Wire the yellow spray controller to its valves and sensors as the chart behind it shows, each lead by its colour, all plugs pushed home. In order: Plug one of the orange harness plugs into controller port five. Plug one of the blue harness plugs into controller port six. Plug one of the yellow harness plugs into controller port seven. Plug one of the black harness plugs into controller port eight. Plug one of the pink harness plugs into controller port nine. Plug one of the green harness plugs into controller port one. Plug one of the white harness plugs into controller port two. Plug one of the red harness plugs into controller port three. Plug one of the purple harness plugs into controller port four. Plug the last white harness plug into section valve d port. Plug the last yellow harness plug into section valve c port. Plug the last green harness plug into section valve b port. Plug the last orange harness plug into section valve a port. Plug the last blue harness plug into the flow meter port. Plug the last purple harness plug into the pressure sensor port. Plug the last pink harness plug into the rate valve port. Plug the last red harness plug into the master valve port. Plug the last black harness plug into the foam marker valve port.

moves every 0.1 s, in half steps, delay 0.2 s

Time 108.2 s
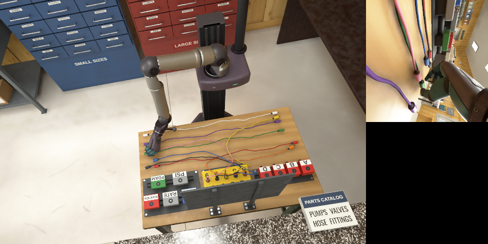C559 R406846407425564485520500402012t515527624i515565625m506544574r490540566l479539560e434724462

hold
hold
hold
Rt500505500i500496500
hold
Rt500505500i500495500
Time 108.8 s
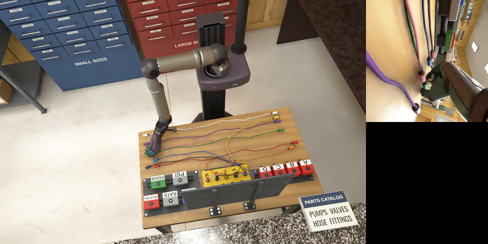C559 R406847407425564485520500402011t515528624i515565625m506544574r490540566l479539560e434726462

Rt500504500i500495500
Rt500504500i501495500
Rt500501500i500498500
Rt500506498i501493497m500500499r500500499l500500499
Rt501511496i502488495m500500497r500500497l501500497
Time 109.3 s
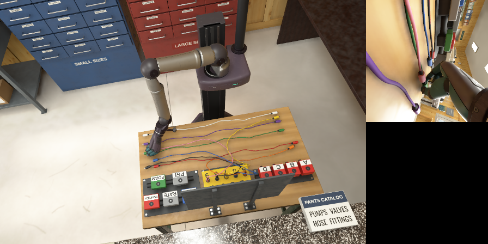C559 R406847407425564485520500402004t515533625i515561626m506543574r490540566l479539560e434726462

Rt501510497i502490497
Rt501505498i501495498m500500497r500500497
Ri501495499m500500497r500500497l500500497
Rm500500497
Rm500500497r500500497
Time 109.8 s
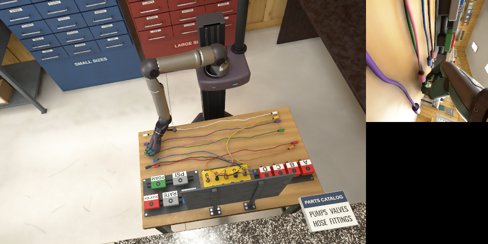C559 R406847407425564485520500402004t515533624i516560625m506544570r490540562l479539556e434726462

Rt500507498i501494498m500500497l500501498
Rt500506499m500500497r500501498
R504484500
R508458499i501495499r500501499l500501499
R521418494501500494500r500501499e521418512
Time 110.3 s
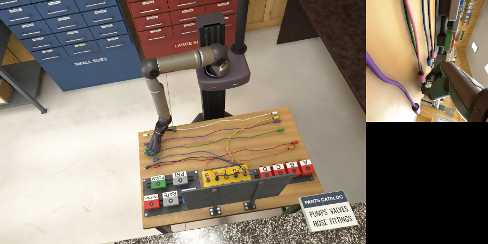C559 R406847407425564485520500402004t515533624i516560625m506544566r490541559l479540553e434725462

R542384486502502484500e538376520
R567364476505502472500e558352526
R591364469508502463500e574348523
R612374461508502457500t501506498i500494498e582360522
R625390454509502453500t501508497i500492497m500501499r500501499
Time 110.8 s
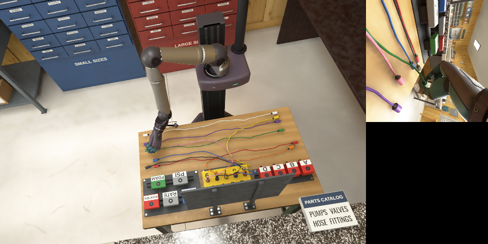C559 R414826403433573487519500402004t515533624i516560626m506544566r490542558l478541553e442703465

R633404451509502449500t501506498i500494498
R640416447509502447500t501508498i501493498m500501499l500501499
R642426446511502445500t501510497i501492497m500500499r499500499
R644436444512502443500t502511497i502490497m500500498
R647444440510500441500t502512496i502489496r500501499
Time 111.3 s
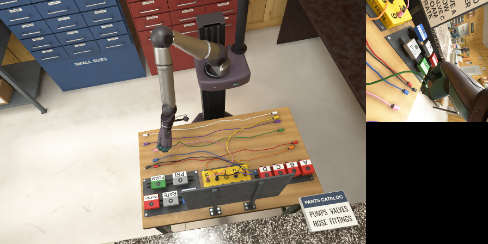C559 R441808394461592492518499402004t515533624i516560625m506545564r490543557l478542552e457683468

R649454440510502439500t502514496i502487496
R649462438510502439500
R649470438510502439500l500500499
R651480436508500438500t501513496
R651486434508500438500
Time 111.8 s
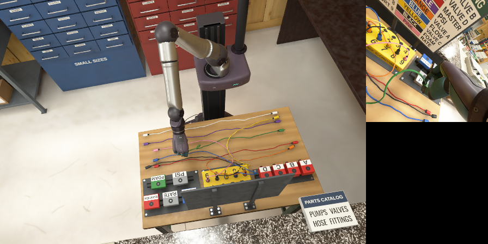C559 R472800381501600500516500401003t515534624i516560625m507545563r490543556l478542551e459682466

R649496434508502440500
R649504432508502442500
R650516430507502446500
R648526430507502448500t502511497i502488496
R646540428505502452500t502513496i502487495
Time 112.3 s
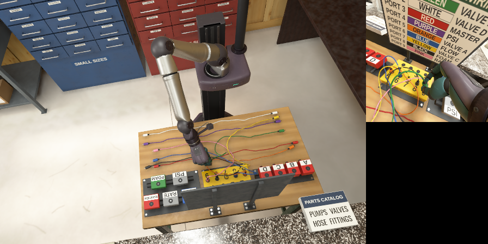C559 R504799368540591506515499401003t515534624i516560625m507545563r490543556l478542551e453695455

R640556427504502456500
R626574428504502464500
R607590430503502474500
R580594440
R553588453
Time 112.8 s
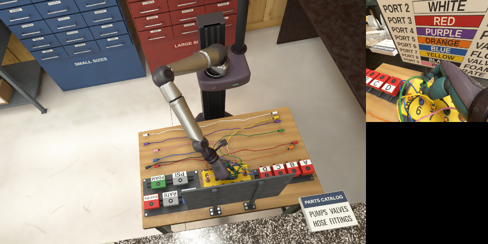C559 R531809353564576509514499401003t515534624i516559625m507545563r490543556l478542551e452721436

R529574469
R512556485
R505538494
R500520500t501509497i501492497
Rt501505499i501496499
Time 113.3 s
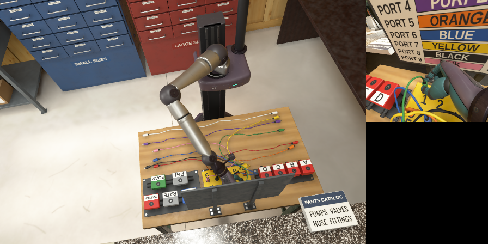C559 R538824346567574509514499401003t515534624i516559625m507545563r490543556l478542551e456737428

Rm500500501r500499501l501500501
Ri501495499m500500502
Rl501499502
hold
R500502502498500502500
R498504504497500506500
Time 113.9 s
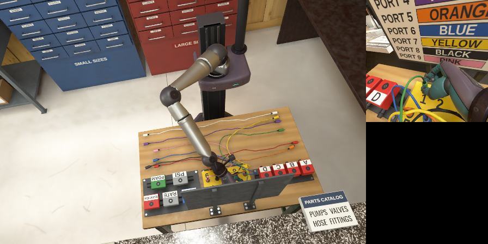C559 R538825346566574508514499401004t515533624i516560625m507545564r490542557l478541552e456738428

R498506504
R500506504
R500508502
R500508502
R500510502
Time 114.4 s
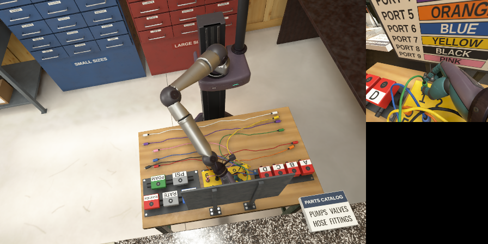C559 R538826346565576507514498401004t515533624i516560625m507545565r490542557l478541553e456738428

R500510502
R500510502
R500510502
Rt500506498i500494498
Rt500508498i501492498l500501500
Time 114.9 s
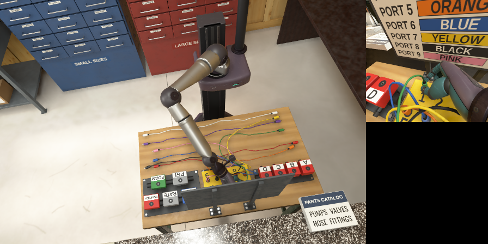C559 R538828346565576507514498401004t516533624i516560625m507545565r490542557l478541553e456740428

Rt500506498i501494498m500500499l500501499
hold
Rt499505498
Rm500500501
Ri500495499l501499501
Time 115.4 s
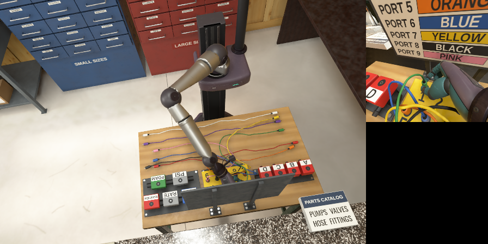C559 R538829346565576507514498401004t516534624i516560625m507545564r490542557l478542552e456740428

Rt500505499
Rt500507498i500494498
R502502504t501513496i502487495
R500506504t502521493i504480492
R500508504t503526489i505475489m500500499l500501499
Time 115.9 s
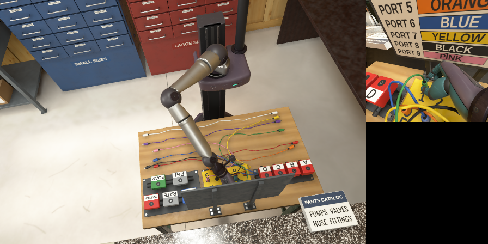C559 R538829346565576507514498401004t516534624i516560625m507545565r490542557l479541552e456740428

R500512504t503529487i505472487r499501499
R500514504m500500498
R501518506t502527488
R499518506r500500499
R501520506
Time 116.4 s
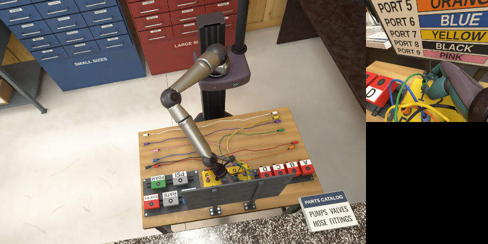C559 R538830346565576507514498401002t517536623i516560625m507545563r490543557l478542552e456742428

R502520504
R502518504
hold
hold
R502506504t500521492i504478491
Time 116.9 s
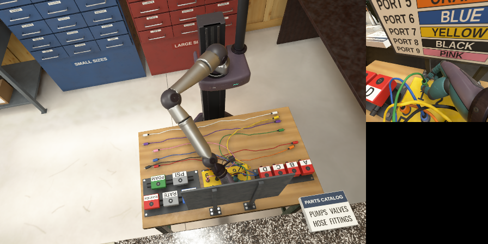C559 R538831346565576507514497401002t517536623i516560625m507545563r490543556l478542551e456743428

R502502504t500507498i501492498
R502498504t500499500i499501500
R504494504t500497500i498503500
Rt500495500i499505500
Rt498493500i499506499m500499505r500498503l500499501
R500496502i499505500m500499504r500497504l501498505
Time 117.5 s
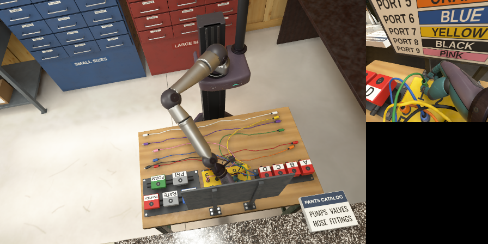C559 R538831347564576507514498401006t518533624i516563625m507545563r490543556l478542551e456742428

Ri499502500m500499508r500498506l500499504
Rl500499503
Rt499500501i500499500l500500502
Rm499500502r500500502
R498498502t499499500m499500503r500500504l501499504
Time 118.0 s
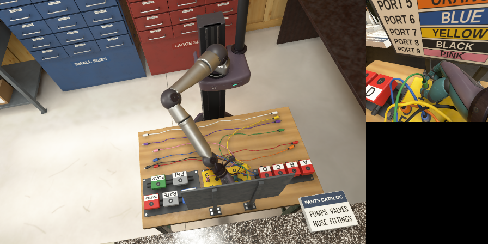C559 R538831347564576507514498401014t516527624i515568625m507543571r490540562l478540556e456742428

R488490501t500506499i501493499m500500502r500500503l501499502
R474480499t500501500i500499500m500501502r500500502l501500502
R454464495t501508499i501494499m500501500r500500499l500501500
R438452494t500498500i500502500m500500501r500500501l500500501
R431444489e486446521
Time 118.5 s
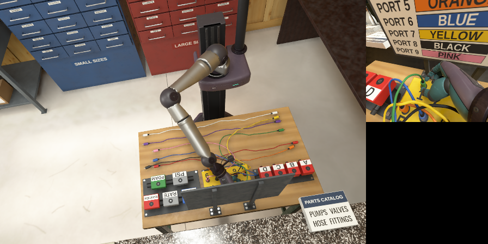C559 R535828346564576507514498401009t515530624i515565625m506544574r490540566l479539559e455740429

R423444490500500502500m500500501r500500501
R403446509499500512500
R378450532498500522500
R358458558497500532500
R354468576496500538500
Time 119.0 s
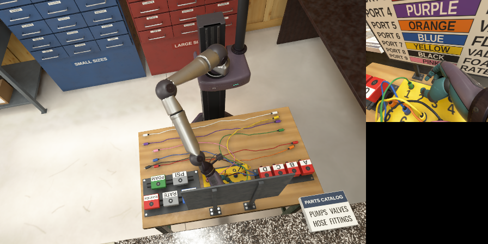C559 R517818346561579507514498401012t515528624i516566625m506544575r490540566l479539560e451727435

R355480588496500542500
R358486593494500546500
R360492599493500550500
R363496601493500552500t498500501
R367500605495500554500
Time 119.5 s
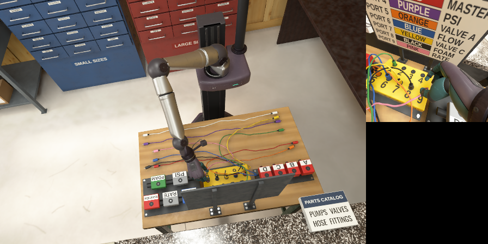C559 R487814362536593503514498401012t516528624i516566625m506544575r490540566l479539560e446709451

R371504608495502554500
R371508610495502554500
R373510610495500556500t500500499
R372514612495500556500
R376516612495500556500
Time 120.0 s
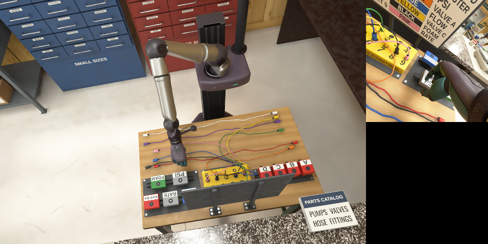C559 R459816383500600498513498401012t514528625i516566625m506544575r490540566l479539560e446696466

R376522614495500554500
R378524615495500552500
R378530617495500548500e469518567
R382534619495500546500e461532574
R382540619496500544500
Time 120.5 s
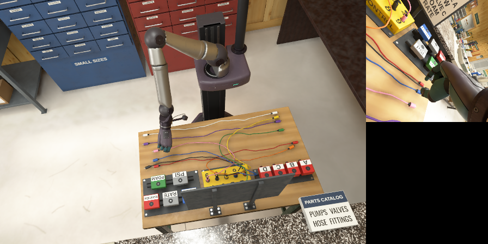C559 R433820405464593495513499401012t514528624i516566625m506544575r490540566l479539560e444694478

R386546619496500540500
R394552616495500530500
R405556609496502520500e464560577
R429558593499502512500e473552550
R453552570499500506500e482538518
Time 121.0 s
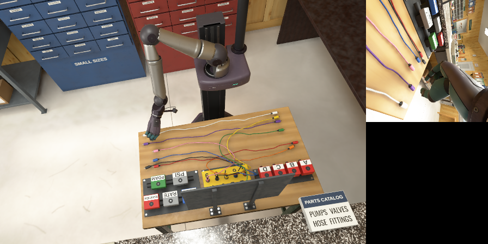C559 R409829428443582492513500401012t514528624i516566625m506544575r490540566l479539560e435704495

R476536542e488526503
Re494512497
R499506508
hold
hold
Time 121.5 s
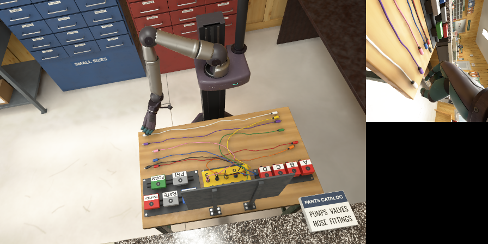C559 R403836437441580492513500401012t514528624i516566625m506544575r490540566l479539560e433709497

R502500500
hold
hold
R502500498
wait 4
R496516500499496512500e492520477
